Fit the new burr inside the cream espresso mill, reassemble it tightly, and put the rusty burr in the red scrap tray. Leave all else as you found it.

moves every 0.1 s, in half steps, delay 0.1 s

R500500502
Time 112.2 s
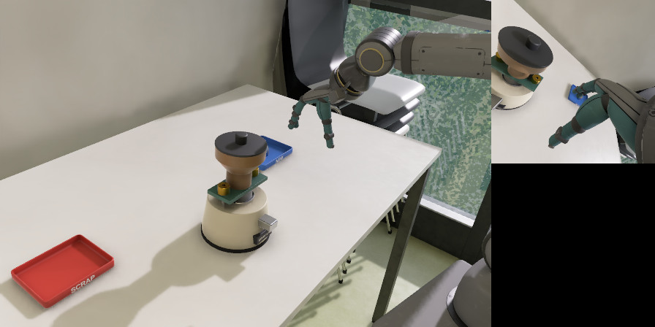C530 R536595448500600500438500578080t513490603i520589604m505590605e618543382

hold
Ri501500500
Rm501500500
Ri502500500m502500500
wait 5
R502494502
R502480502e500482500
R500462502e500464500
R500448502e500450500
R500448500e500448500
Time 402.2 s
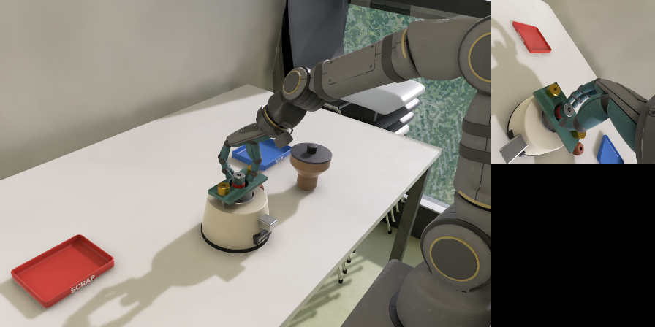C530 R503613436501600499402501521030t512518605i520560606m505561606e575532381

R498498502500376504500
R500500502500370502500
R500500500500370502500
R500500500500370500500e448550586
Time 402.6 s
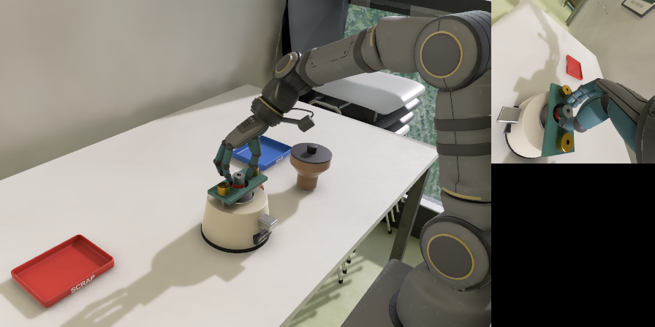C530 R502613437500600500410500455030t512518605i520560606m505561606e568536391

R502500500498370500500
R502502502498370500500
R500502500498370500500
R500502500500370500500
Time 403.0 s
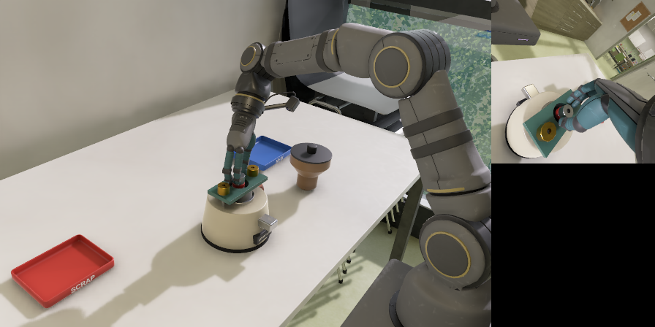C530 R502613437500600500480500402030t512518605i520560606m505561606e556548407

R500502500500372500500t500503500i500498500m500498500
R500504500500394500500t500507500i500494500m500494500
R500504500500428498500
R500504500500462498500t500506500i500494500m500494500
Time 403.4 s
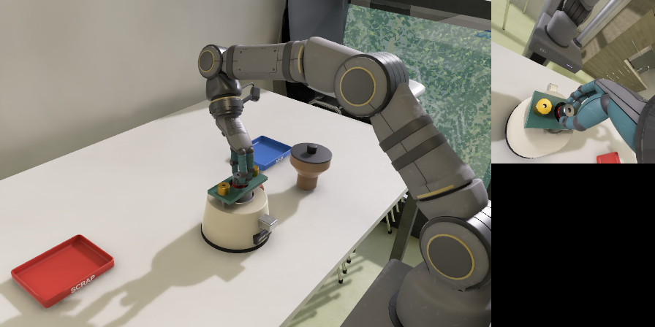C530 R502614437500600500545500411021t513522605i520556606m505557606e548556410

Rt500500499i500494500m500494500
Rt500499500i500494500m500494500
Rt500504499i500498499m500498499
Rt501512497i499496498m500497497
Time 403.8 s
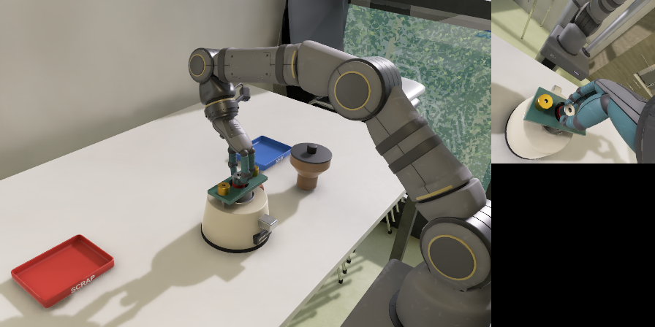C530 R502614436501600500551500414018t513521605i520552606m505552606e547557410

Rt502520494i499493497m500494496
R500500500500532502500t502522493i498490497m500492496
R500498500500574502500t502516495i499492497m500493497
R500498500500610500500t502514497i499493498m500494498
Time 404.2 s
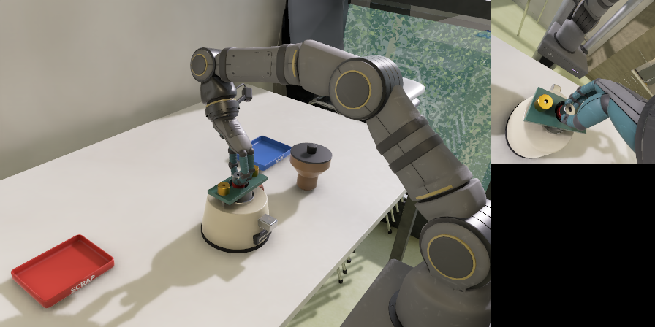C530 R502614436500600500535500406015t512524604i520553606m506552605e549555410

R500498500500626500500t502514496
R500498500500630500500t502515496i498492498e557440462
R500498500500630500500t502514496i498493498
R500498500500628500500t503515496
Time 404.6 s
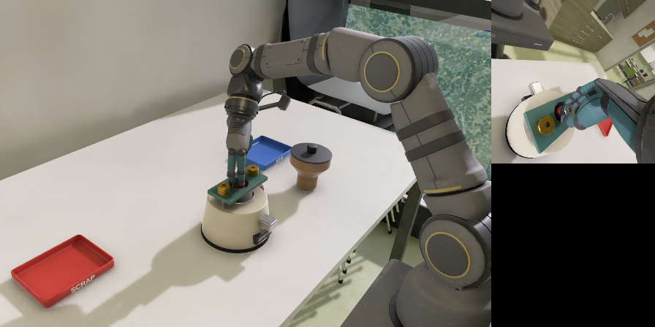C530 R502614437500600500459501409016t512524605i520553606m506552605e559545405

R498500500500628500500t503517494i499492497m499494497
R498500502500628502500t503519494i499491497m499493497
R500500502500630502500t503520493
R500500502500630500500
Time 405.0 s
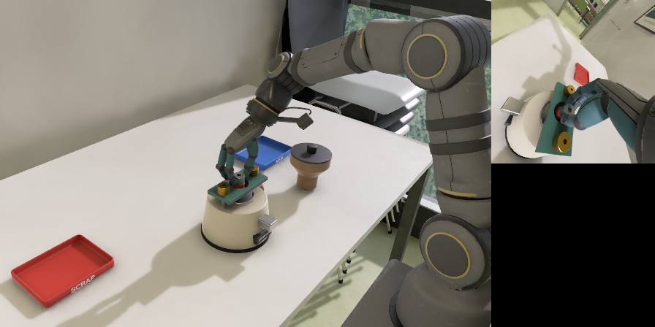C530 R502615437500600500410500456015t512524604i520552605m505552605e566538396

R500500500500628500500i498491497
R500500500500614500500
R500500500502592500500
R498500502502576500500
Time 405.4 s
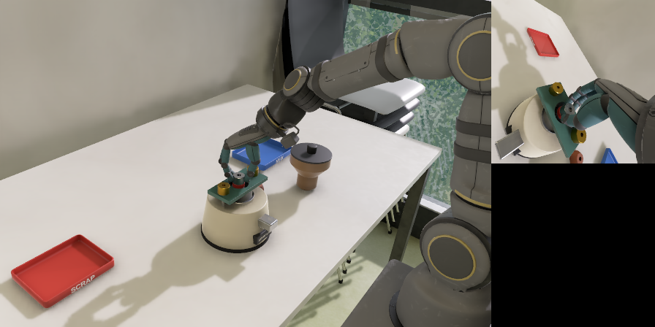C530 R502615437500600499407500536015t512525604i520553605m505552605e576532380

R498500502502568498500
R498500502500566500500t503517495
R498500500500566500500t503516495i499491497m500494498
R498500502500568502500t503514496
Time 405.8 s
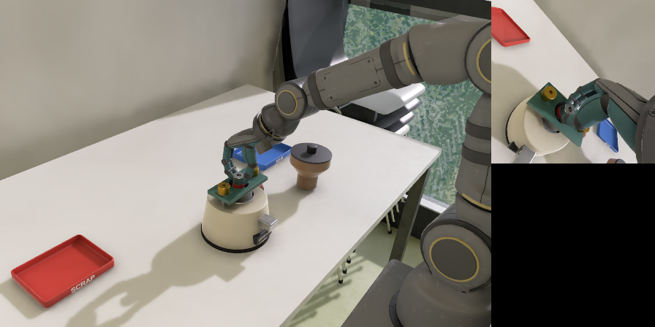C530 R502615437500600500425500567015t512524604i520553605m505552605e577532377

R498500502500572500500t504516495
R498500502500590500500t504518494i498490497m500492497
R498500502502604500500t505520494
R498498504502596500500
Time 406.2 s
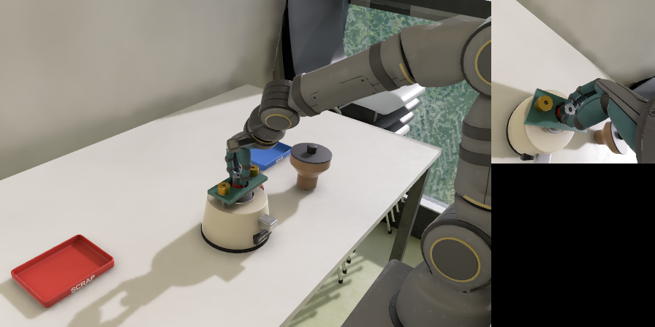C530 R502615437500600499472501596015t511524604i521552605m505553605e574533378

R500498504502572500500
R500498502500542500500
R500500502500522498500
R502500502500510498500
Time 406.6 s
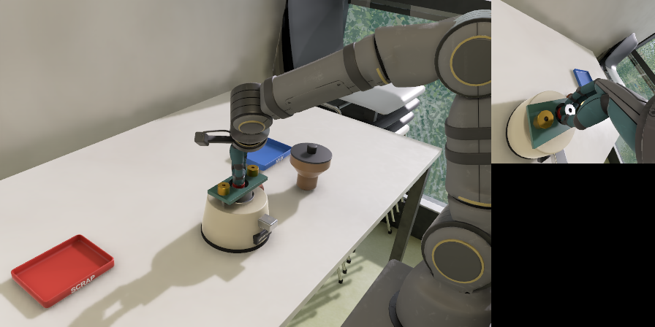C530 R502614437499600500505500600015t512524605i520551605m506553606e569534381

hold
hold
hold
R502500502500526500500
R502500502500550500500t506520493m499491496
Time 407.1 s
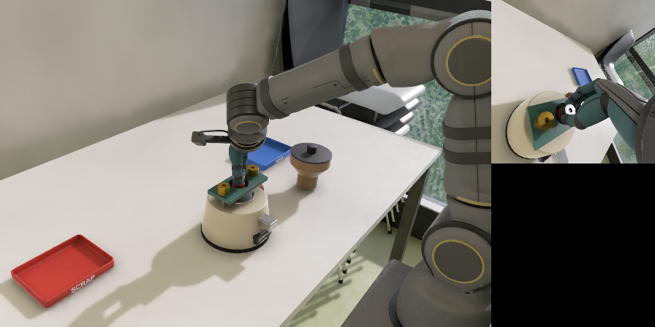C530 R502614437500600500507500600015t512524605i520551605m506553606e568534382

R502500502500562500500
R502500502500556500500
R502500502500540500500
R502500502500524500500
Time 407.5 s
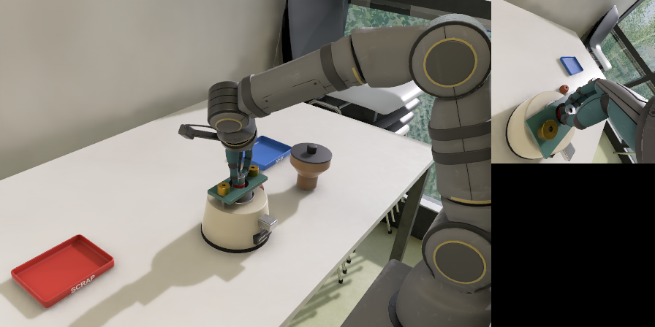C530 R502615437500600501540500592015t512525605i520551605m505553605e561537386

hold
hold
hold
R504498500498526500500
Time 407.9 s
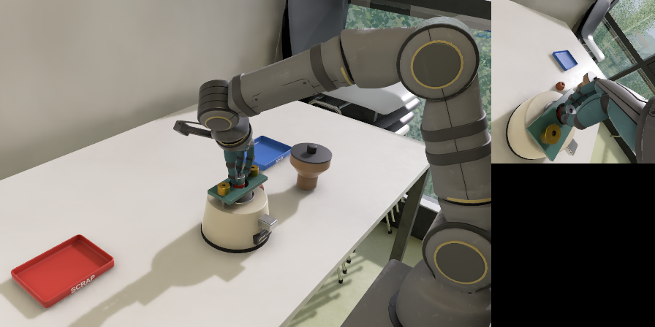C530 R502615437500600501546499589014t512525605i520550605m505554606e560537386

R504498500498550500500
R504500500500562500500
R504500500500556500500
R504500500500538500500
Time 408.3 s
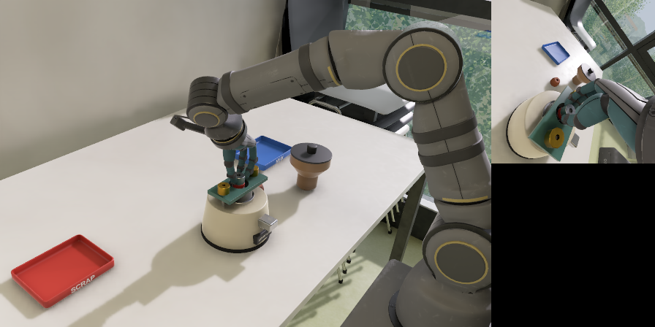C530 R502615437500600501568500573014t511525604i521550605m505554605e554541389

R504498500498524500500t509519493m500489496
R504498500
hold
Rt511519493m499489495
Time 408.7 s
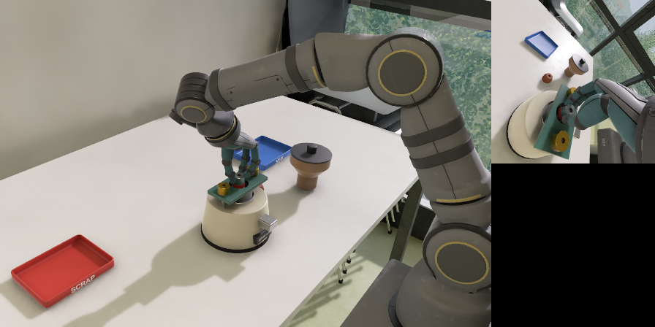C530 R502615437500600500577500563014t510525604i521550605m506554606e552542390

hold
hold
R502498500500526500500
R504498500500550500500
